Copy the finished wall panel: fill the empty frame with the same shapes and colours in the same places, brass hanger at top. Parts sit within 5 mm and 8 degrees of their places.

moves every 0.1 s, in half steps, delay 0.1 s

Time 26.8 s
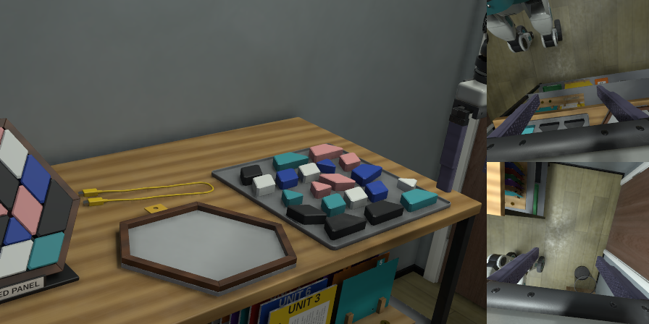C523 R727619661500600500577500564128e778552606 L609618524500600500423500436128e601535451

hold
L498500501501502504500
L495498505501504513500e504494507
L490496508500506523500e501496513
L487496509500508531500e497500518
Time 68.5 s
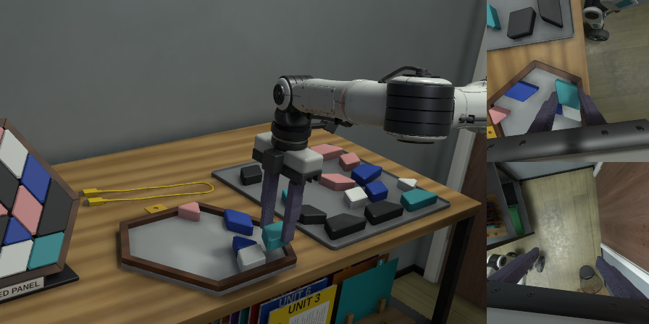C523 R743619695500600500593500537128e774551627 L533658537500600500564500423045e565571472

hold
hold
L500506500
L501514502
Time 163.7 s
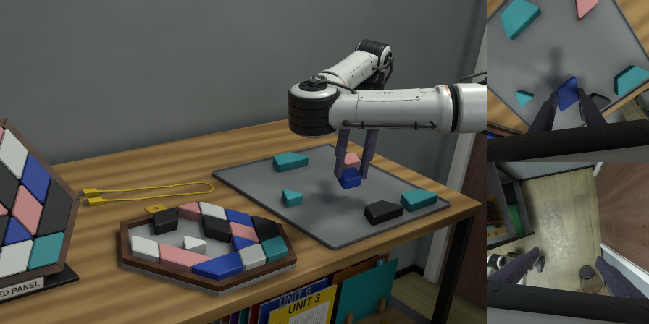C523 R743619695500600500593500537128e774552627 L574655603500600500599500515045e541597536

L414500442
L412500442
L412500442
L414500442
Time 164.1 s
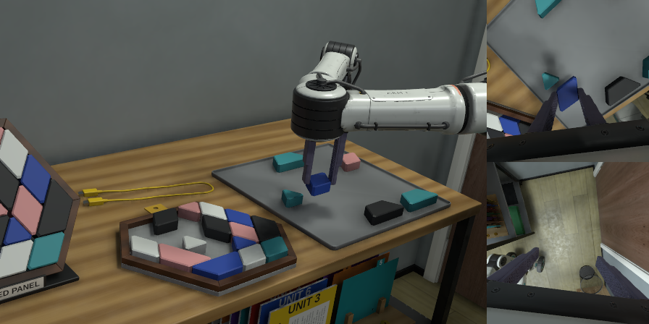C523 R743619695500600500593500537128e774552627 L555655590500600500599500516045e540590516

L414500442
L414500442
L414500442
L414500442
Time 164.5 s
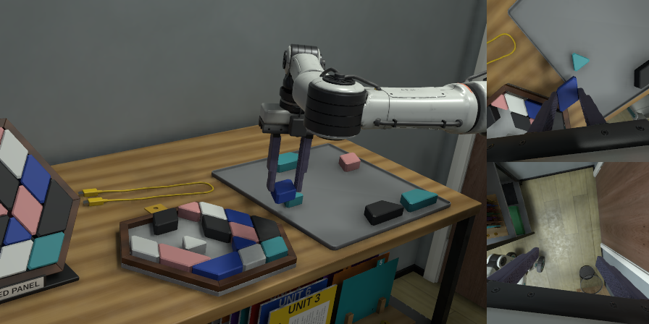C523 R743619695500600500593500537128e774552627 L536655577500600500599500516045e544584503

L414500442
L414500442e511492476
L414500442499498502500e506500487
L413500444
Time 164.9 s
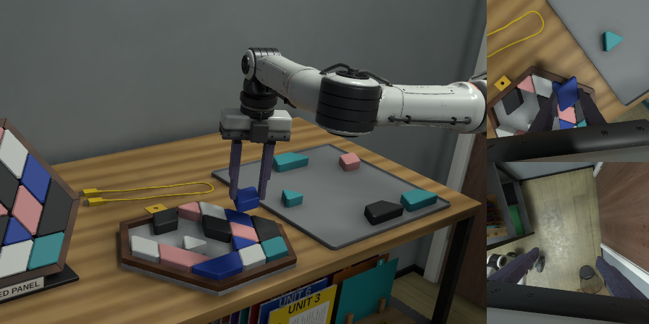C523 R743619695500600500593500537128e774552627 L517655564500600500599500516045e547580496

L414500442
L414502442
L417506445
L424510451
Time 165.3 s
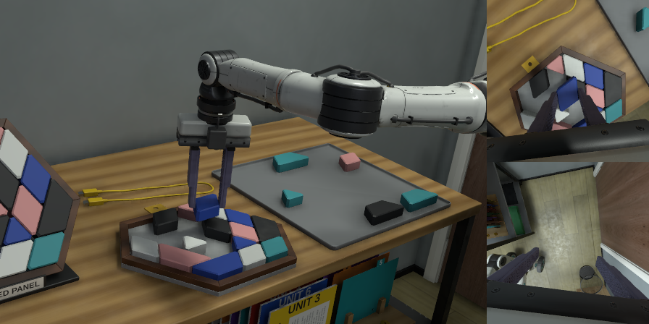C523 R743619695500600500593500537128e774552627 L497655551500600500599500517045e547580496

L440512461
L461514475
L480510489
hold
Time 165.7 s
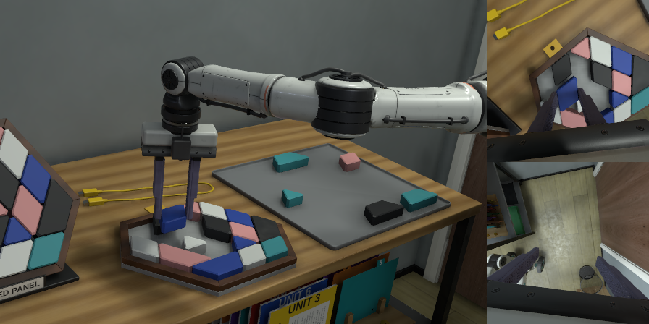C523 R743619695500600500593500537128e774552627 L484658542500600500599500517045e545582499

hold
hold
L501504498
L501512498
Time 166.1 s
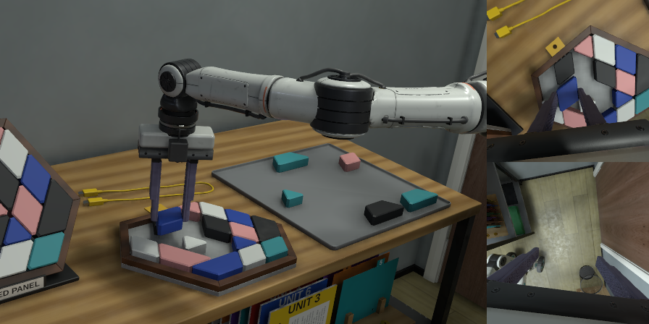C523 R743619695500600500593500537128e774552627 L483659542499600500599501517045e545582500

L501526498
L500536500
L500530500
L500518500501498498510
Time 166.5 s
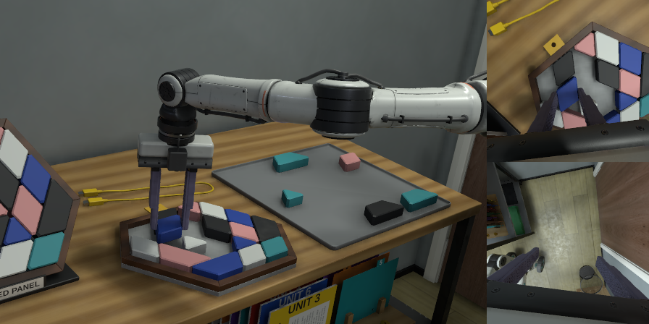C523 R743619695500600500593500537128e774552627 L483664542500600500599500517045e545583500

L500508500500500500507
L499504502500500500500
L500500500
L500496500
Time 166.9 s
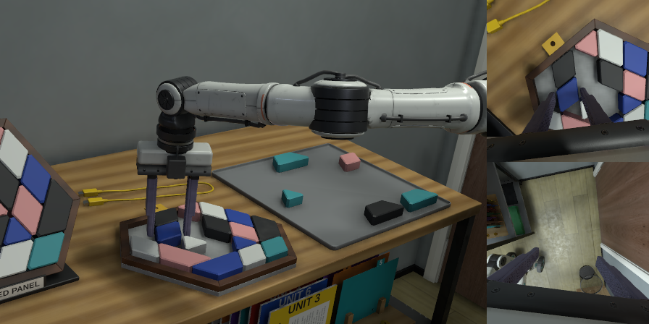C523 R743619695500600500593500537128e774552627 L483666542500600500598500517055e544584501

L500480500
L503464503
L513462514
L525468529500500500505
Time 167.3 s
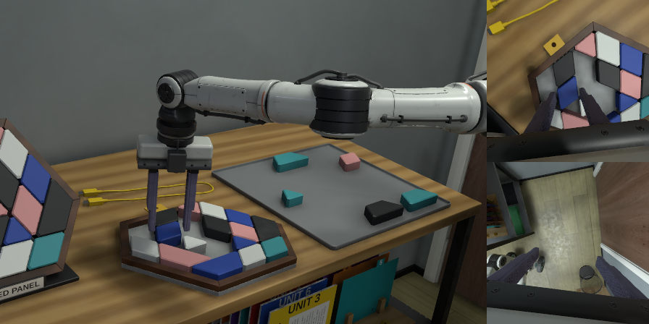C523 R743619695500600500593500537128e774552627 L484662542500600500598500518052e545583500

L545478549
L561488568
L568494578
L572498581
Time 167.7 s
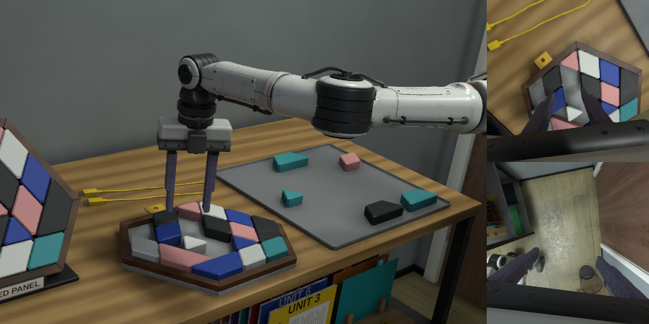C523 R743619695500600500593500537128e774552627 L493657552500600500598500518057e545582499

L574502582
L574502582
L574500582
L572498581
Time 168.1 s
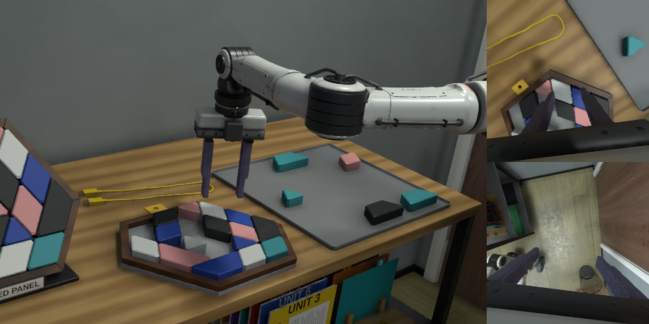C523 R743619695500600500593500537128e774552627 L509657570500600500598500518057e543584504

L574500582
L574500582e487520557
L572500581
L573500584500502500500
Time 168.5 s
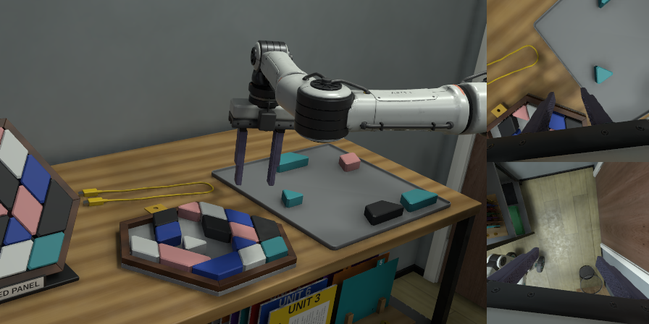C523 R743619695500600500593500537128e774552627 L525657588500600500598500518057e541590515

L574502582
L574500582
L572498581
L572500581
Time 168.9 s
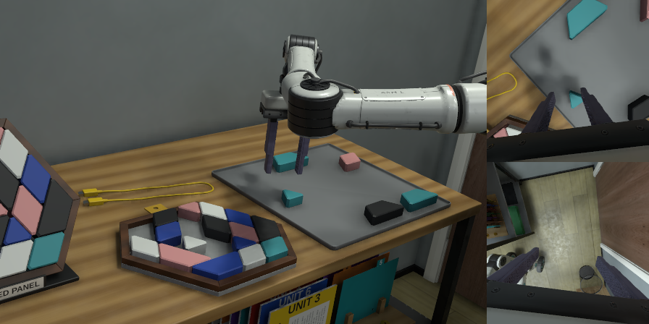C523 R743619695500600500593500537128e774552627 L542657607500600500599500517057e540595532

L572502581
L574500582e523506587
L574500582
L573498584
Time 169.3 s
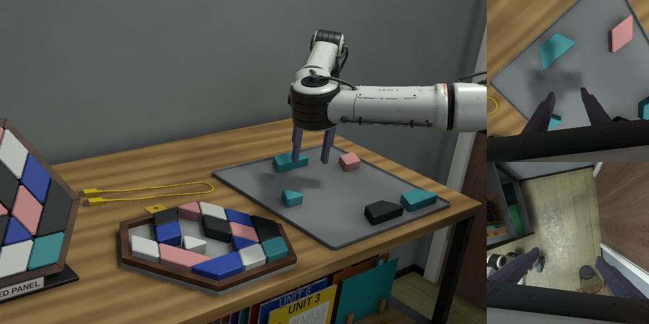C523 R743619695500600500593500537128e774552627 L558657625500600499599500517057e544598552

L574500582
L572502581
L568508578
L564514571
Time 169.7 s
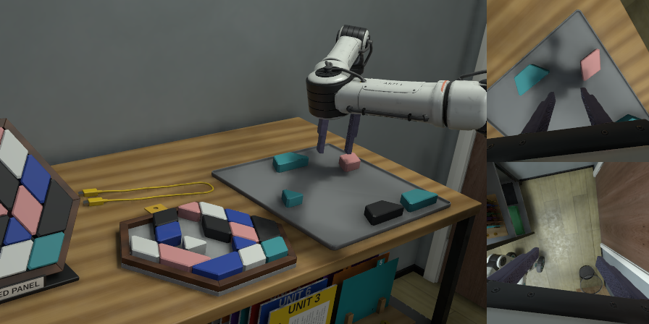C523 R743619695500600500593500537128e774552627 L572657641500600499599500517057e554599572

L549522556
L533524538
L518516519
hold
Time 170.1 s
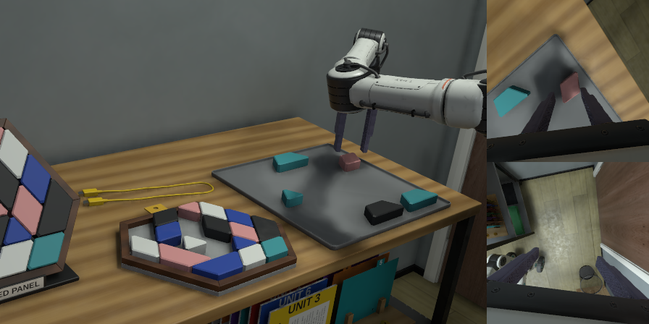C523 R743619695500600500593500537128e774552627 L586661656500600499599500517057e565600584

hold
hold
L498516501
L499530502
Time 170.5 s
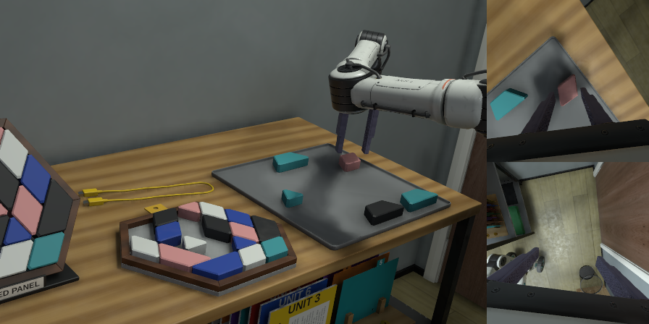C523 R743619695500600500593500537128e774552627 L586662656500600500599500517057e565600585

L500528500
L500518500
L500508500
hold
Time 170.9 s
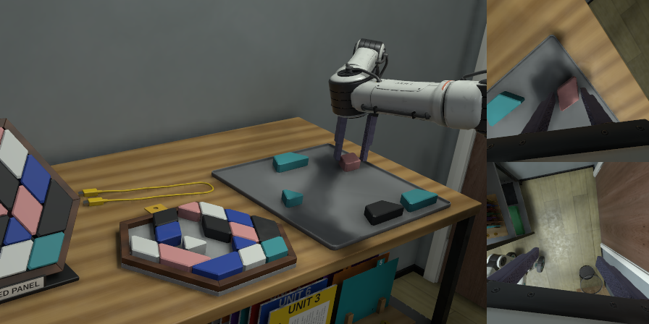C523 R743619695500600500593500537128e774552627 L586667657500600500599500517057e566603585

L500500500500500500460
L500500500500500500460
L500500500500500500460
hold
L500500500500500500490
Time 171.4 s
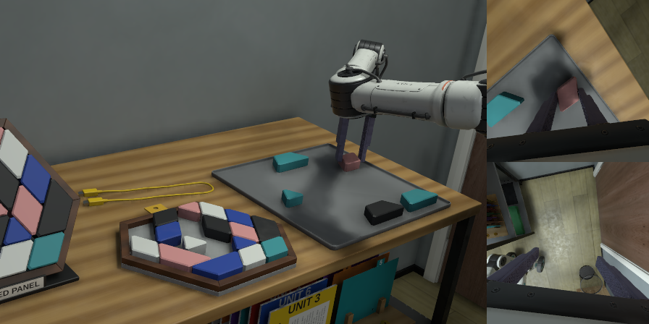C523 R743619695500600500593500537128e774552627 L586668657500600500599500517046e566603585

L500500500500500500490
L500496500500500500490
L500474500
L499452498500502500500
L488450484500506500500
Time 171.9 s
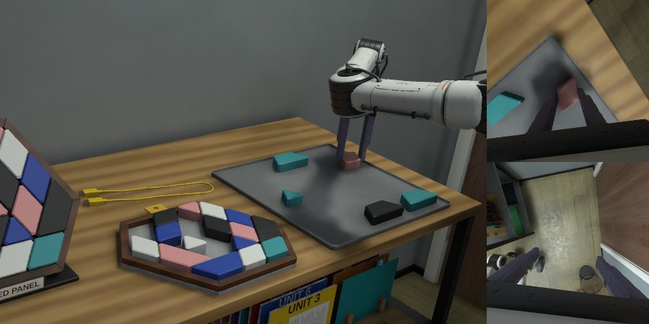C523 R743619695500600500593500537128e774552627 L586665657500600500599500517045e565602585

L476458467500512500500
L461470446500518500500
L447484426498520499500
L440494416498520499500
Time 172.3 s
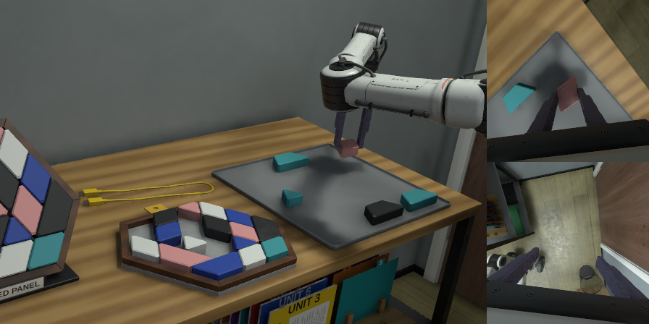C523 R743619695500600500593500537128e774552627 L582657652500600501599500510045e558598578

L436498413498522499500
L435500410498522499500
L435502410498522499500
L435502410498522499500
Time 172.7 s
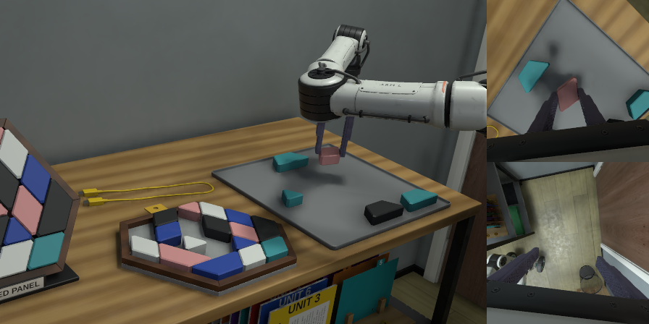C523 R743619695500600500593500537128e774552627 L567655630500600501600500492045e546598559

L435500410498522499500
L434498412500522500500
L434500412500520500500
L437500411498520499500
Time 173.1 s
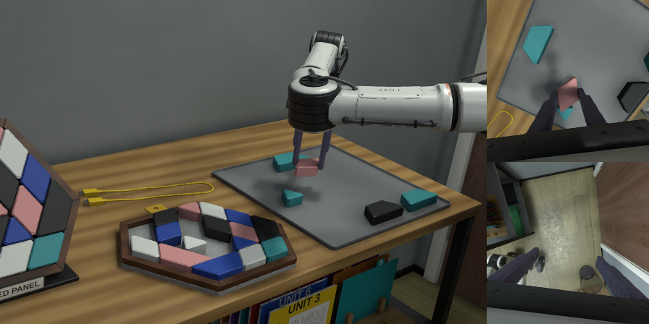C523 R743619695500600500593500537128e774552627 L552655611500600501597501475045e540595536

L437500411498522499500
L434500412500522500500
L434502412500522500500
L435500410498522499500
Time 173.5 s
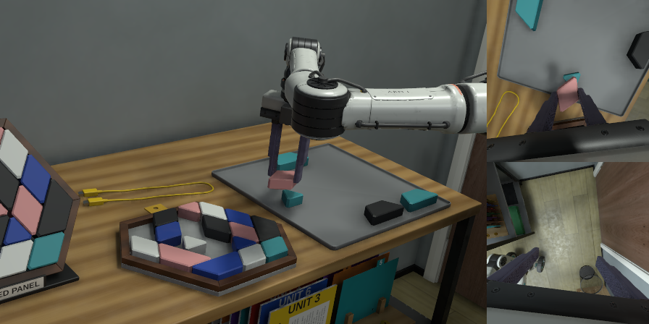C523 R743619695500600500593500537128e774552627 L538655591500600501591500459045e541589515

L435500410498522499500
L434500412500522500500
L434500412500522500500
L435500410499522502500
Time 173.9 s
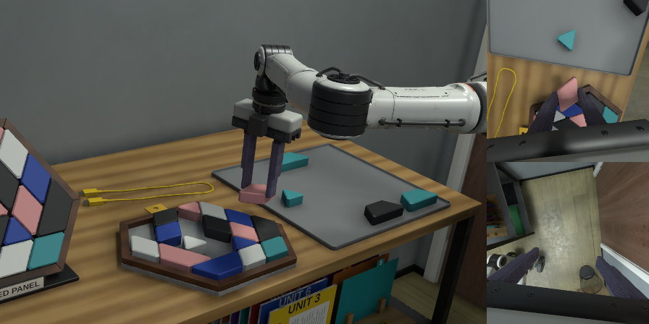C523 R743619695500600500593500537128e774552627 L523655571500600500583500444045e545582499

L436502413499522502500e524480457
L438504415498522499500e519490468
L442508423498522499500
L456514439500518500500
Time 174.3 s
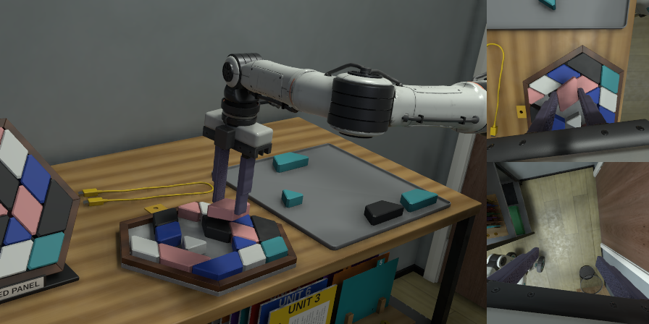C523 R743619695500600500593500537128e774552627 L509656551500600500573500431045e550578490

L470514459499514502500
L485508479499508502500
hold
L500500500
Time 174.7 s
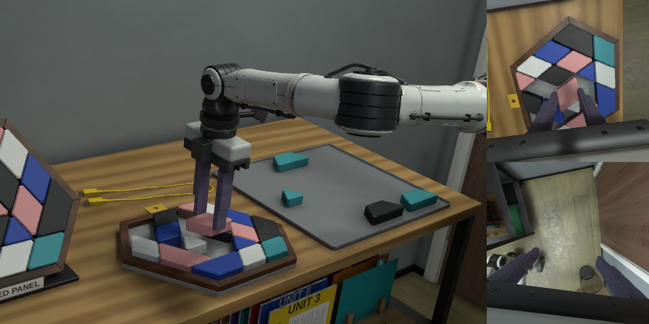C523 R743619695500600500593500537128e774552627 L502658542500600500565500424045e552576488

hold
L499500502500502500500
hold
L500504500
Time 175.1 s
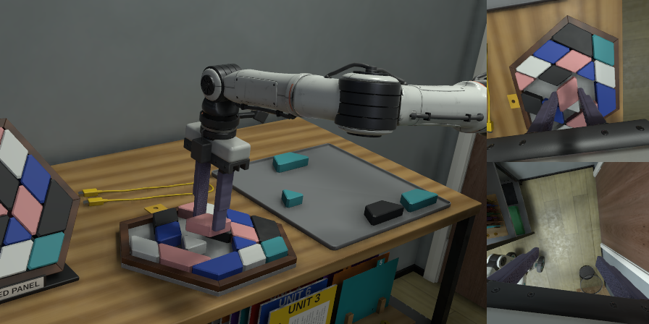C523 R743619695500600500593500537128e774552627 L502658542500600500564500423045e552576488

L500508500
L499518502
L500532500
L500534500
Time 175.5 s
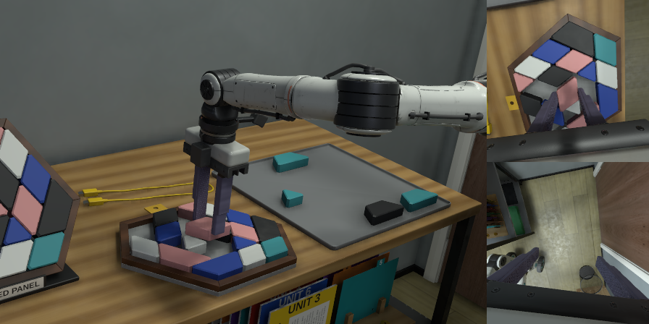C523 R743619695500600500593500537128e774552627 L501661542500600500564500423045e551576488

L500524500
L500514500500500500510
L500506500500500500507
hold
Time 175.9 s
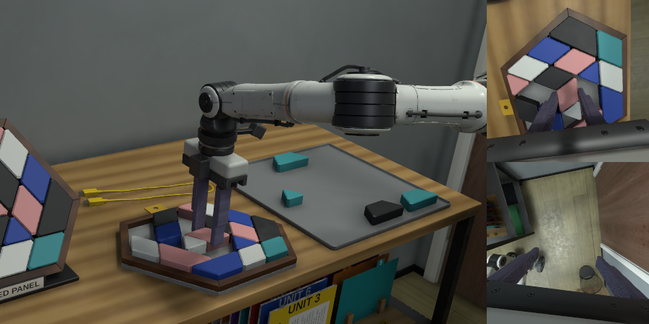C523 R743619695500600500593500537128e774552627 L501666542500600500564500423045e551577489

hold
hold
hold
L500488500
L500470500
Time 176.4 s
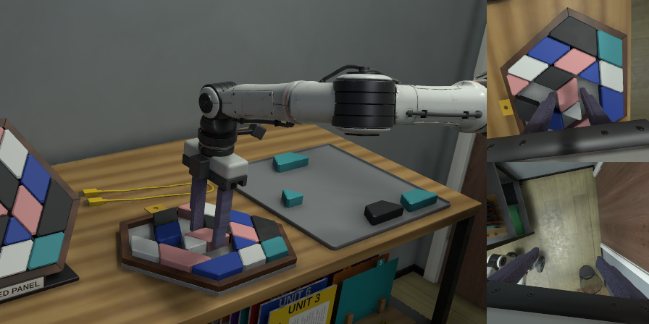C523 R743619695500600500593500537128e774552627 L501666542500600500564500423055e551577489

L509462504
L526466513
L547474525500500500505
L569482537e507500489
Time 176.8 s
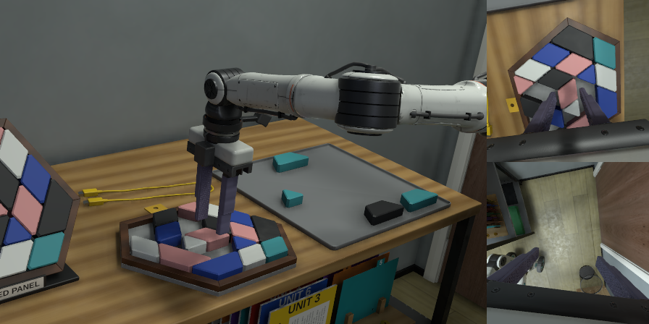C523 R743619695500600500593500537128e774552627 L504660543500600500564500423052e552576488

L585490545
L592496551
L596500550
L596500552
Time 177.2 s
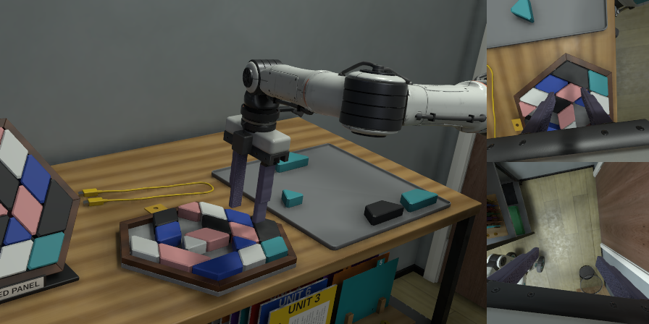C523 R743619695500600500593500537128e774552627 L522657553499600500564501423057e553575486

L596502552
L594502552
L596500552
L596500552
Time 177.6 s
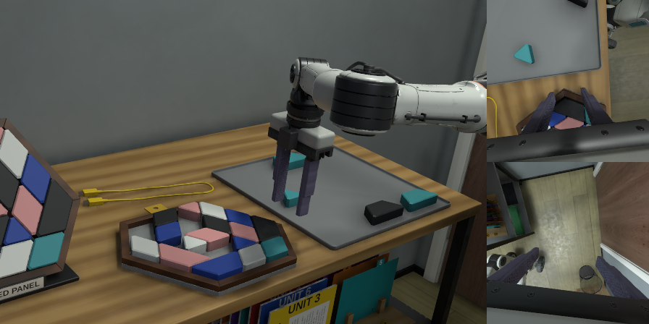C523 R743619695500600500593500537128e774552627 L543657564499600500564500423057e550577490

L596500552
L594500552
L596500552
L596500552
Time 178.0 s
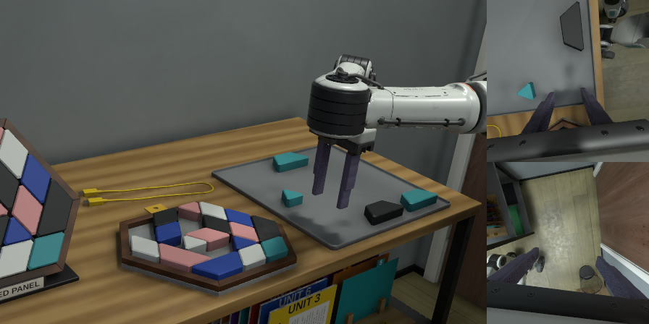C523 R743619695500600500593500537128e774552627 L564657576500600500564500423057e543584504

L592504549e486540608
L589512548e494540608
L576520541e502536594
L556526529e507530568
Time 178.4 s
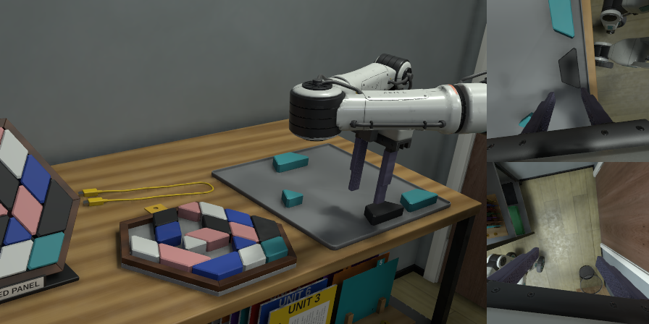C523 R743619695500600500593500537128e774552627 L585658587500600500564500423057e540595527

L532520519e506520539
L513510506
L502502501
hold
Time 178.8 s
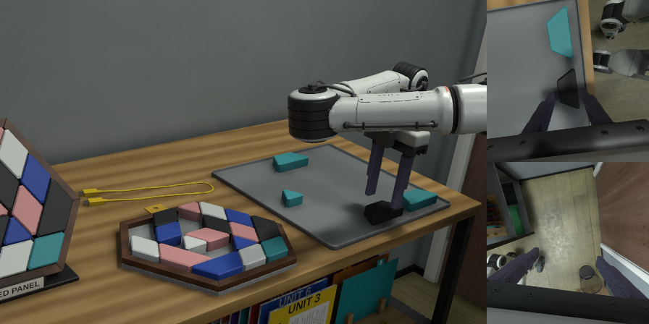C523 R743619695500600500593500537128e774552627 L593662591500600500564500423057e541599537

hold
L502514501
L503526503
L501524502
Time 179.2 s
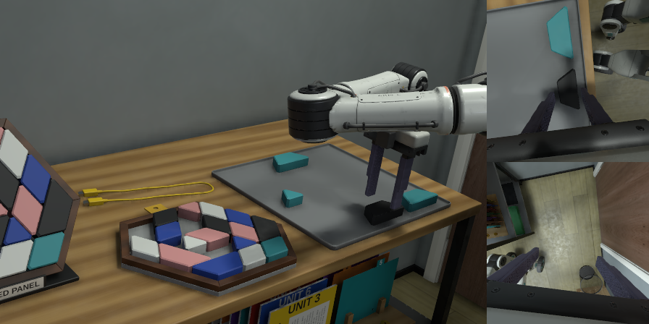C523 R743619695500600500593500537128e774552627 L593663591500600501564500423057e541600537

L500514500
L500508500
hold
hold
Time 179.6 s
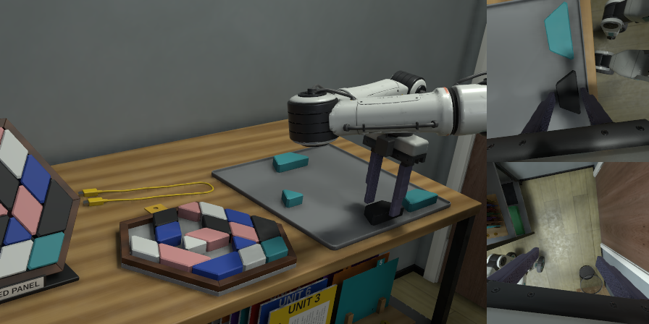C523 R743619695500600500593500537128e774552627 L594667592500600500564500423057e541601537

L500500500500500500460
L501500498500500500460
L501500498500500500460
L500498500500500500460
L500494500500500500490
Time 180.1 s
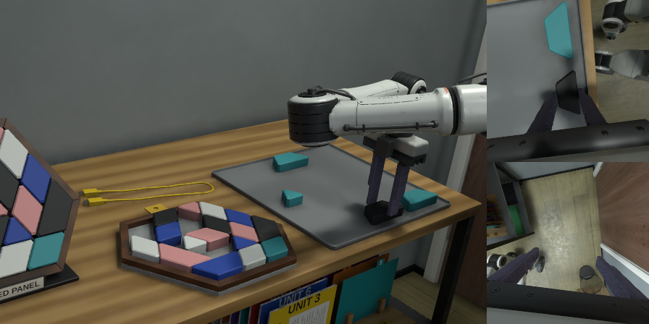C523 R743619695500600500593500537128e774552627 L594667592500600501564500423046e541601537

L500474500500500500490
L498454499500498500490
L493450496500490500500
L486458490498480499500
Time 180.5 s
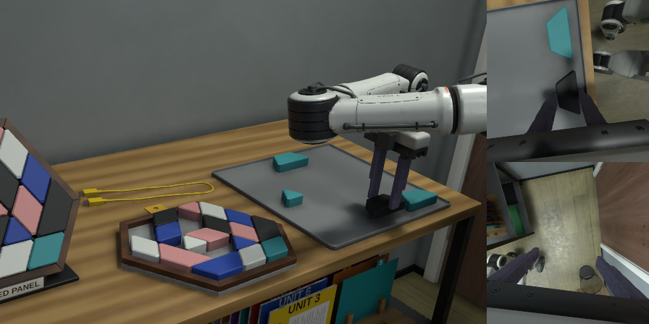C523 R743619695500600500593500537128e774552627 L593662592500600501565500424045e541599537

L477472484498470499500
L470484480500464500500
L465492476499462502500
L462498473499462502500
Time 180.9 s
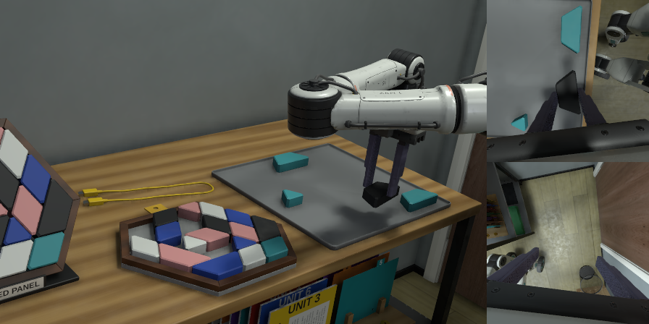C523 R743619695500600500593500537128e774552627 L590655589501600500577500436045e540595531

L462500473500462500500
L462500471500462500500
L464500474500462500500
L464500474500464500500
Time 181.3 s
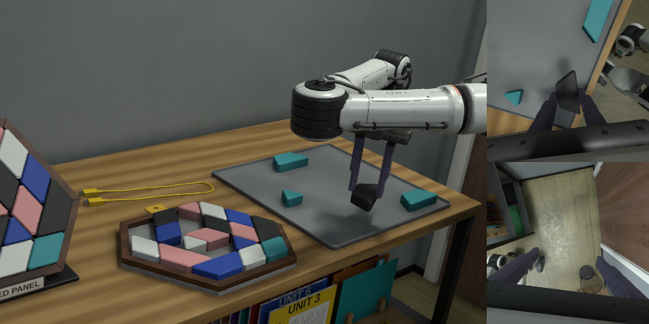C523 R743619695500600500593500537128e774552627 L580655582500600500594500465045e540591519

L462500473500462500500
L462500473499462502500
L462500473499462502500
L462500473500462500500
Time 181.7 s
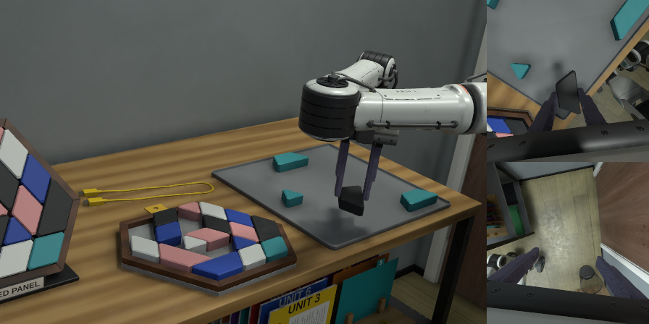C523 R743619695500600500593500537128e774552627 L572655576500600500600500493045e542586507

L464500474500462500500
L464500474500462500500
L462500473498462499500
L462500473500462500500
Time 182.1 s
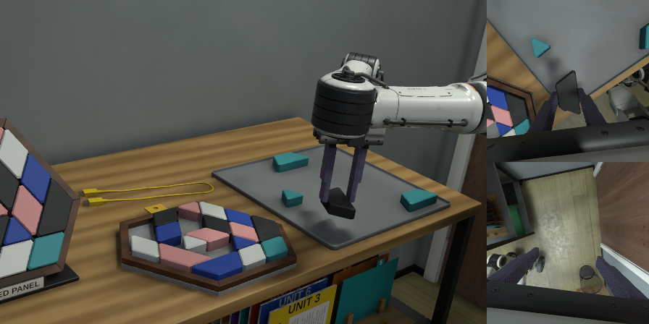C523 R743619695500600500593500537128e774552627 L563655570500600500597500523045e546581497

L462500473500462500500
L462500473499464502500
L462500473499464502500
L464500474500462500500e517490474
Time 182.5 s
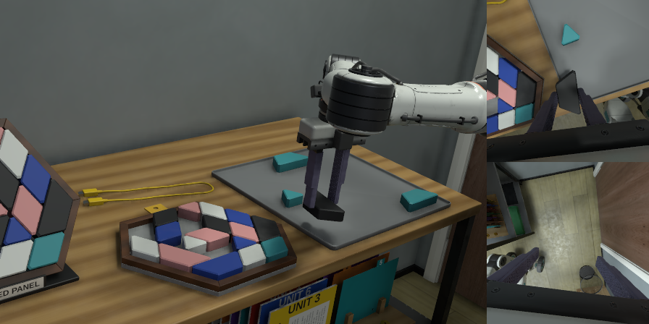C523 R743619695500600500593500537128e774552627 L555655565500600500587500550045e550577490

L464500472500462500500e517494475
L464500474500462500500
L462500473500462500500
L462500473500462500500
